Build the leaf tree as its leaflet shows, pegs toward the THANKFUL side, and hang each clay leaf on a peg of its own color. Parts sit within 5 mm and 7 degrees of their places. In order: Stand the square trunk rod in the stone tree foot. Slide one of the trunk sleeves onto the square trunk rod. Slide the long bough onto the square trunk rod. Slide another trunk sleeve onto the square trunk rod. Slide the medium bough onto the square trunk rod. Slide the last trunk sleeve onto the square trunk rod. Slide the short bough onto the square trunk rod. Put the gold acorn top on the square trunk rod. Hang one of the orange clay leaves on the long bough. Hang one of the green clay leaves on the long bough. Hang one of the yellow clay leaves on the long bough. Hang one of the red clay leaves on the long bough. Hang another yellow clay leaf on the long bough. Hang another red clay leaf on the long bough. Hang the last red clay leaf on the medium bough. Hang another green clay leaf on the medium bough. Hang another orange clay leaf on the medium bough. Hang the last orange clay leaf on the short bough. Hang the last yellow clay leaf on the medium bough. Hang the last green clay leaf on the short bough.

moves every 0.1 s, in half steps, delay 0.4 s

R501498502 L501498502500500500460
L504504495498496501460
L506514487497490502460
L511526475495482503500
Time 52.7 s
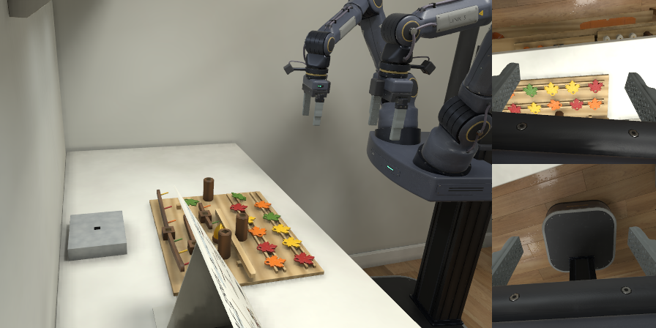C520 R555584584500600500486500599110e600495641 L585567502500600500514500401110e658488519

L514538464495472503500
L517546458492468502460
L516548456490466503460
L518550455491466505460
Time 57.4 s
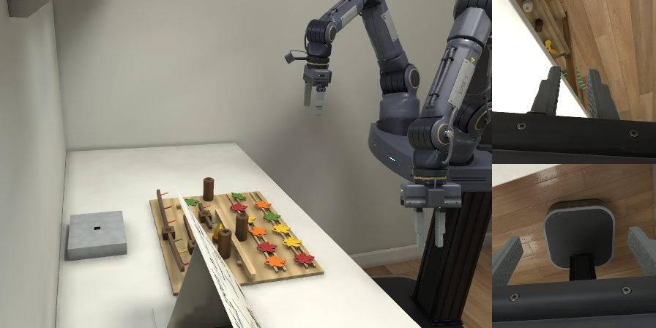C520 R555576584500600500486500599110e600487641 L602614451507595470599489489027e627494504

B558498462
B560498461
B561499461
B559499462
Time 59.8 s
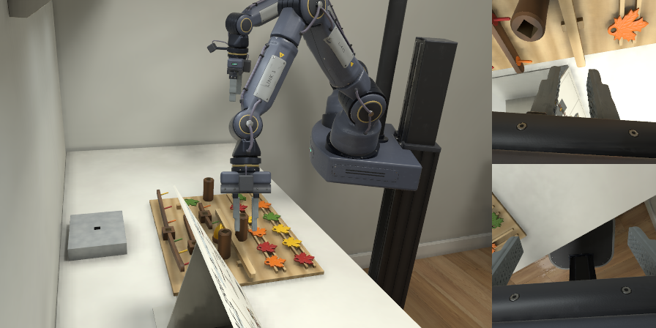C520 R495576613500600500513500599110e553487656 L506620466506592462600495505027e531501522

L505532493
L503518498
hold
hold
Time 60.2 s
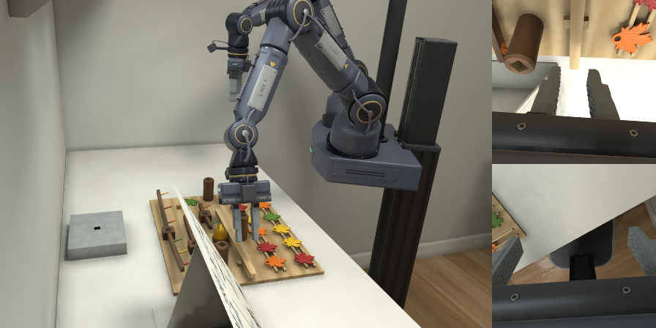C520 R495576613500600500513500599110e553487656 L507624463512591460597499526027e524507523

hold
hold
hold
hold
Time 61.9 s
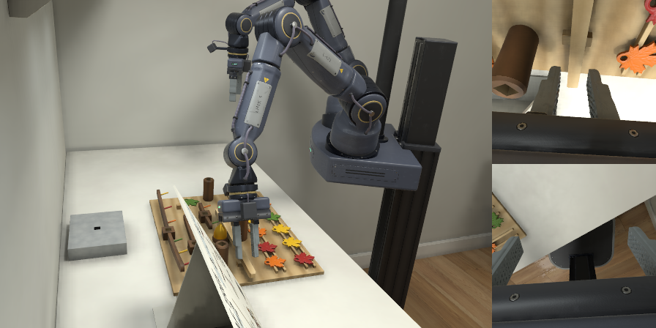C520 R495576613500600500513500599110e553487656 L507635462512591459595500530027e519514522

hold
L503496501500500500481
hold
hold
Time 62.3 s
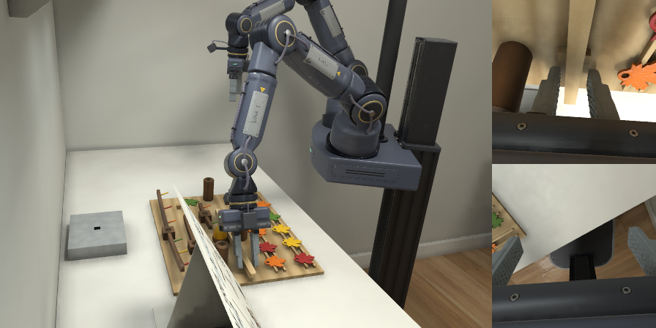C520 R495576613500600500513500599110e553487656 L508640462512591460595500530027e517519521

L501498502
hold
hold
hold
hold
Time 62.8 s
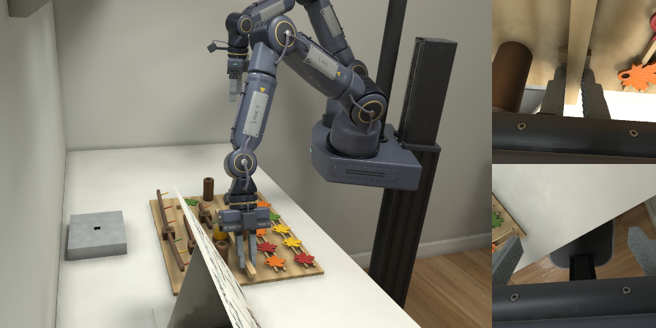C520 R495576613500600500513500599110e553487656 L508640462513591460595500530013e517519521

L501478502
L501452502
L503426501e539444503
L499412503501498502500e551434500
L483426510507492512500e554442489
L469456518514486520500e547464477
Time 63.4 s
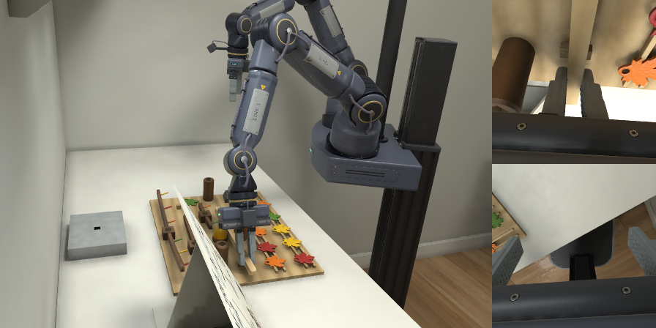C520 R495576613500600500513500599110e553487656 L507637462512591459595501530013e517517521

L462480518519484524500e537482472
L458490520519482528500e530490469
L457494522519482528500
L456494521519482528500
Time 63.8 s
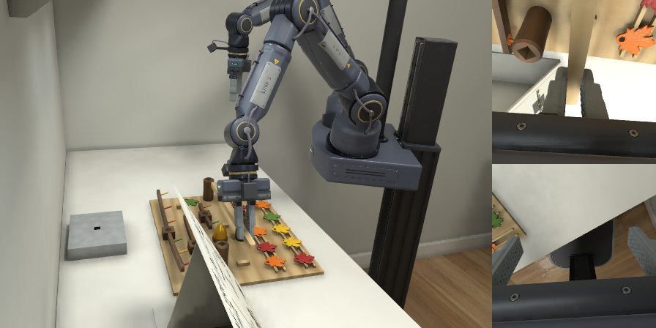C520 R495576613500600500513500599110e553487656 L506622463510592462594504533013e528504521

L456494521519482528500
L459494521518482527500
L459492521518482527500
L456492521519484528500
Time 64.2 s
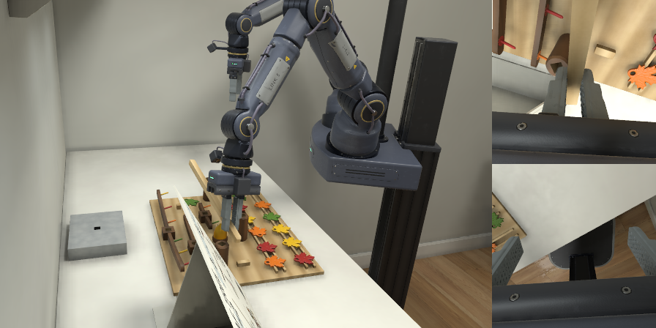C520 R495576613500600500513500599110e553487656 L495619467493597477586517548013e535501515

L458492520519484528500
L457490518519482528500
L458490520519482528500
L458490520519482528500
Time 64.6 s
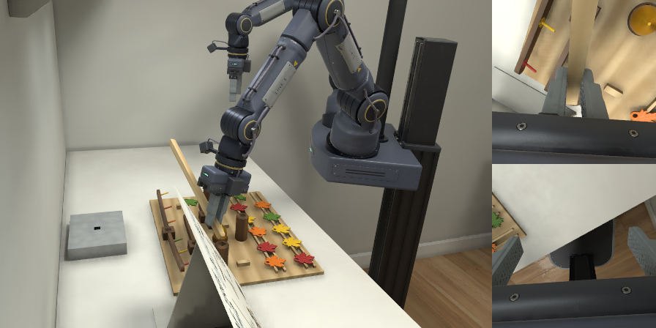C520 R495576613500600500513500599110e553487656 L487619471478597487575525561013e540501509

L456492521519482528500
L458492520518484527500
L455490519519482528500
L457488518519482528500
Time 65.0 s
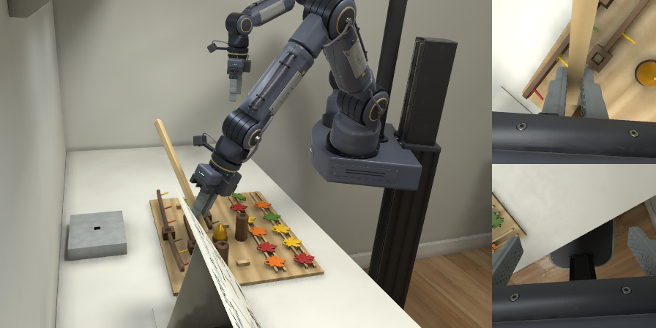C520 R495576613500600500513500599110e553487656 L477617475460591496561530574013e545503502

L456490521518482527500
L453490523516482528500
L446490527516478528500
L441490530517476525500
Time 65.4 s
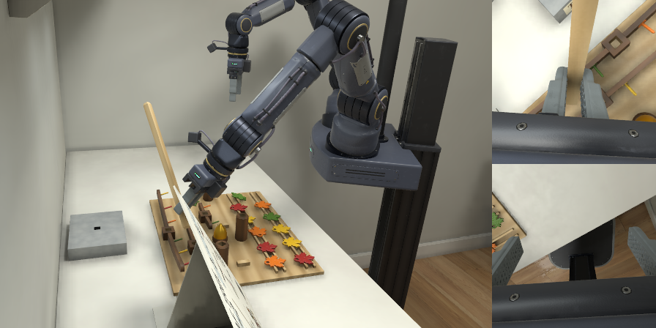C520 R495576613500600500513500599110e553487656 L465615479440580502541529586013e550509493

L432492535516476523500
L425496539513474522500e483596471
L421498543512472521500e463600484
L418498550512470521500e449596500
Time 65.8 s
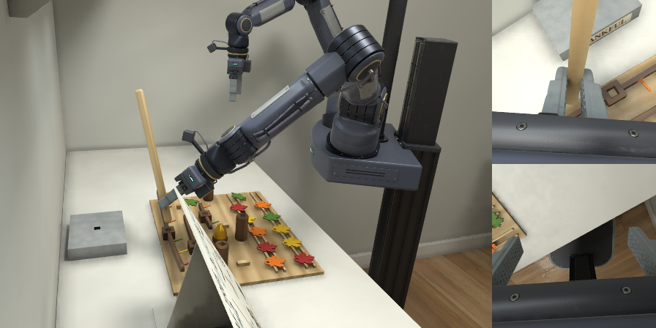C520 R495576613500600500513500599110e553487656 L454614484425566501522523595013e557521482

L414500555513470518500e431596517
L411502554513470518500e418594534
L416502551512470516500
L426504548509472516500
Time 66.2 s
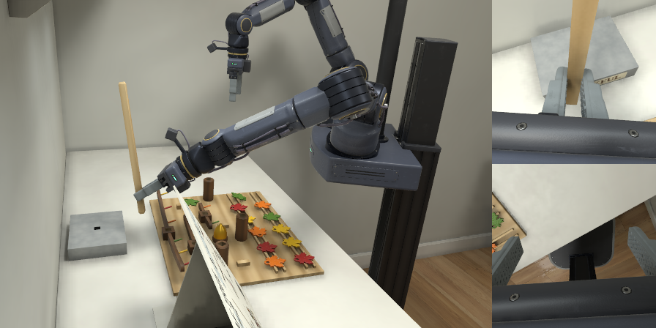C520 R495576613500600500513500599110e553487656 L437614492417555491499514599013e553540476

L453514527506482510500
L480522505503492505500
L496516498
hold
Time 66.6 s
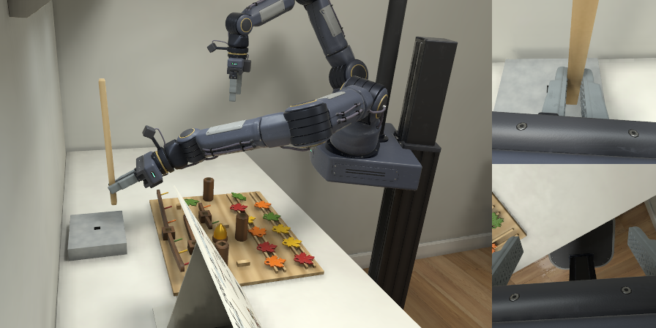C520 R495576613500600500513500599110e553487656 L420614502414547478477504597013e537559482

hold
hold
hold
hold
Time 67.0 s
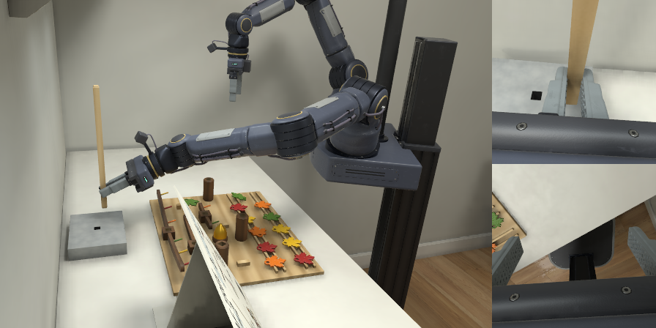C520 R495576613500600500513500599110e553487656 L414619504414543472469499595013e530568487

L500504484498500501500
L500510463
L500516452
L499516450
L500518461
L502520471
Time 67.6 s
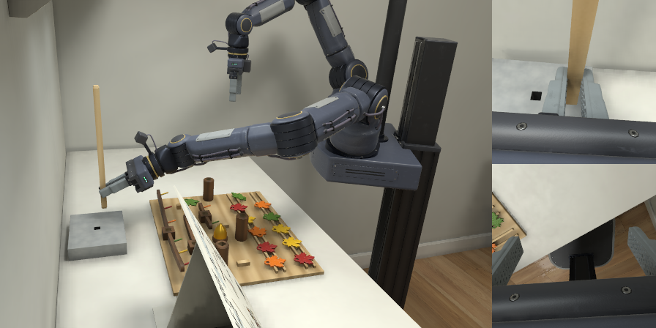C520 R495576613500600500513500599110e553487656 L413619503414543472469500595013e530568487

L502520487
L502518499
L501516502
L502514503
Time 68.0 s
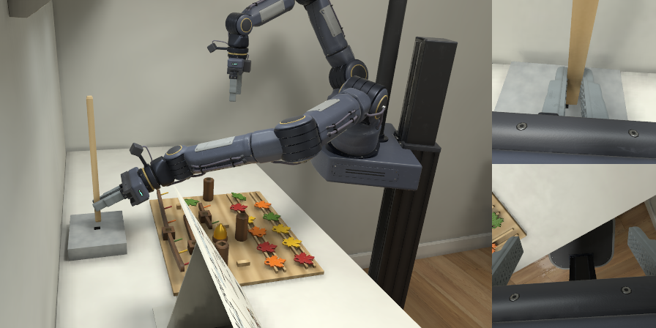C520 R495576613500600500513500599110e553487656 L413623493414543472469500595013e533570486

L504508502
L503500501
hold
hold
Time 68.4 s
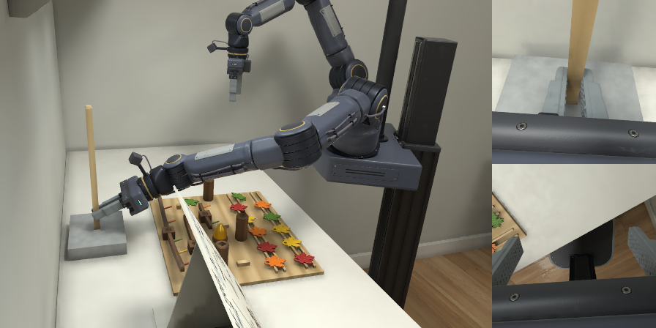C520 R495576613500600500513500599110e553487656 L413628491414543472469500595013e533574486

hold
L501500502
L501504502
L504506502
L504506502
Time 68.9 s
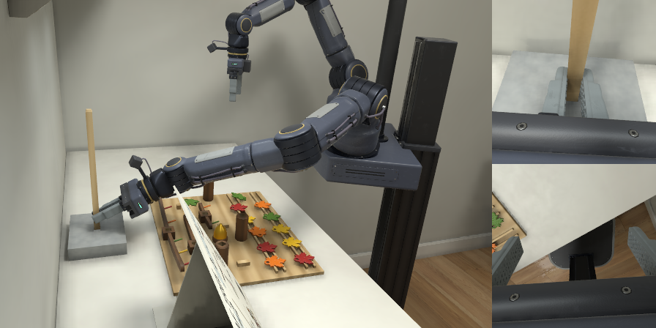C520 R495576613500600500513500599110e553487656 L413630491414543472469500595013e533575486

L503508501
L503508501
L501506502
L501506502
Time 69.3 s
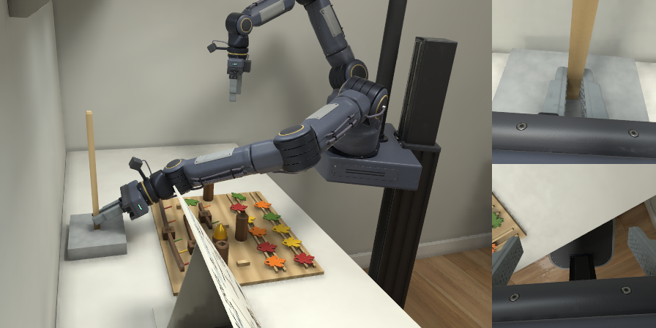C520 R495576613500600500513500599110e553487656 L413631491414543472469500595013e533576487

L504506502
L503508501500500500518
hold
L501498502500500500500
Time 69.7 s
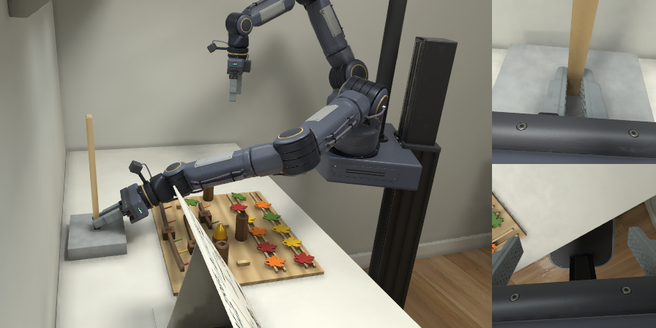C520 R495576613500600500513500599110e553487656 L413633491414543472469500595013e533578487

hold
hold
hold
hold
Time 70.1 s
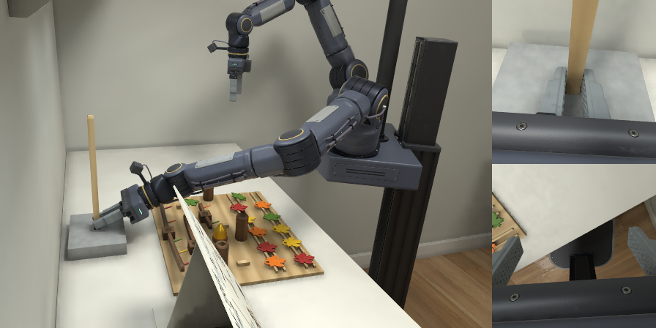C520 R495576613500600500513500599110e553487656 L413634491414542472469500595023e533579488

hold
hold
hold
hold
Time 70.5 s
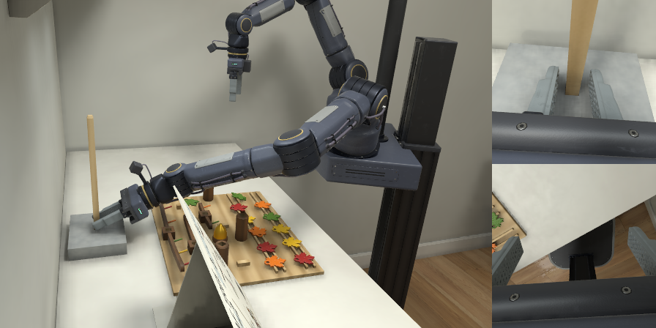C520 R495576613500600500513500599110e553487656 L413633491414542472469500595031e533578487

L520490507
L543482514
L569472523
L587466526500502500517
L596468523501502497500
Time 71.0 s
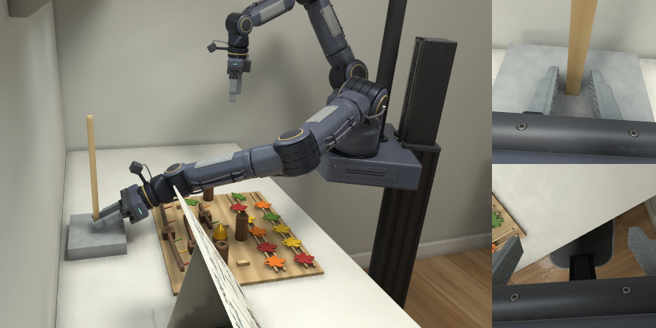C520 R495576613500600500513500599110e553487656 L413633491414542472469500595031e533578487

L605472518501500495500
L607480512502500492500
L610484506505502488500
L610486503505502485500
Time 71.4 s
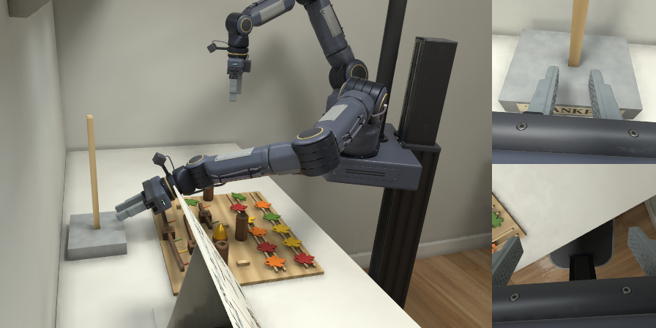C520 R495576613500600500513500599110e553487656 L426628495414542472469500595031e543575480

L609488504504500486500
L611488505504500486500
L613486504505502485500
L613486504505502485500
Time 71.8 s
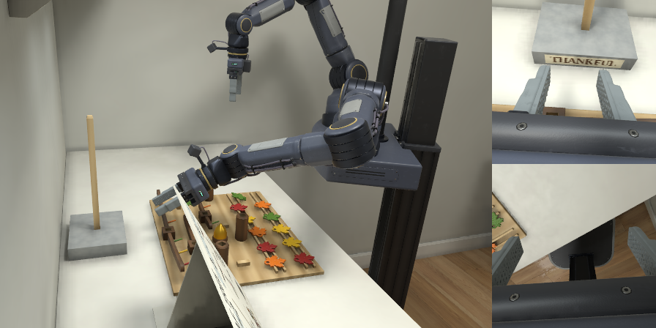C520 R495576613500600500513500599110e553487656 L452623497417549474470500595048e558566472

L613488504505500485500
L611488505505500485500
L610488503504502486500
L603494503504502486500
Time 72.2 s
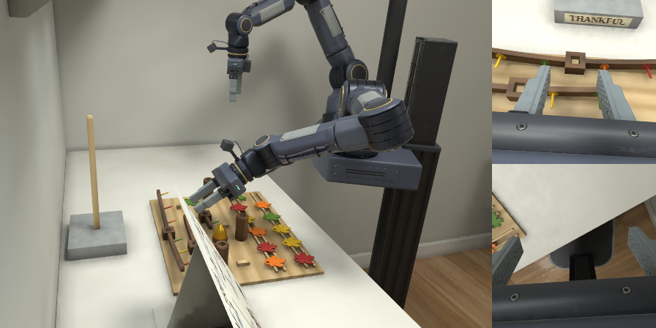C520 R495576613500600500513500599110e553487656 L476621498422558476471500596048e574554468

L590504503504502486500
L549520501
L512530497501500497500
L498522497
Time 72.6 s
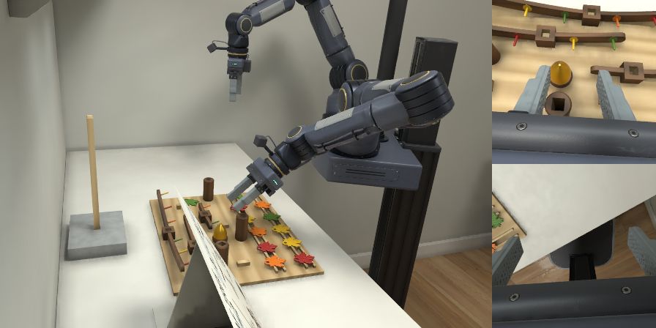C520 R495576613500600500513500599110e553487656 L500619498429567479472500596048e592539470

hold
hold
L502498503
L498502501
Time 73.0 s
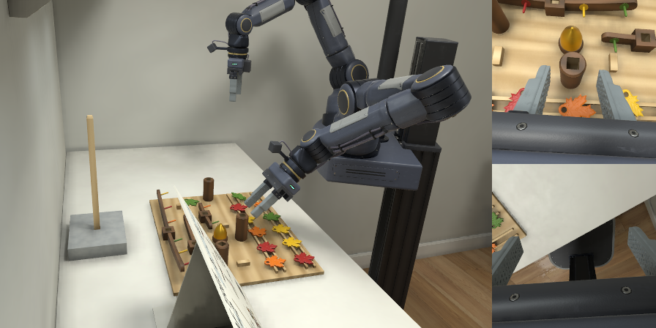C520 R495576613500600500513500599110e553487656 L508623498432571480472500596048e600537472

L493514500
L488528495
L485536495
L484536496
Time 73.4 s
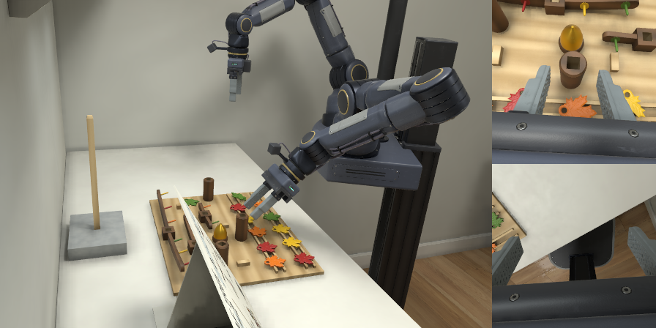C520 R495576613500600500513500599110e553487656 L508624498432571480472500596048e600538471

L485530497
L487526498
L495514499
L500502500
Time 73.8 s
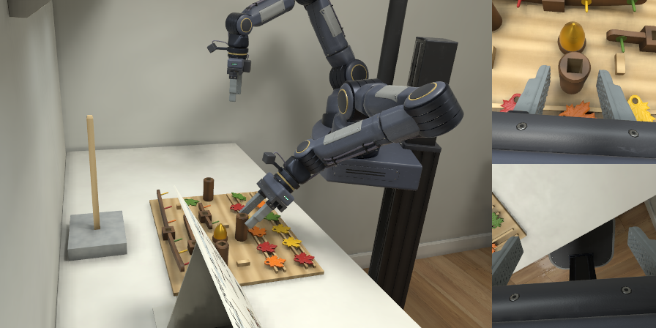C520 R495576613500600500513500599110e553487656 L505631497432571480472500596048e597545469

hold
L503498501502498499475
hold
L501498502
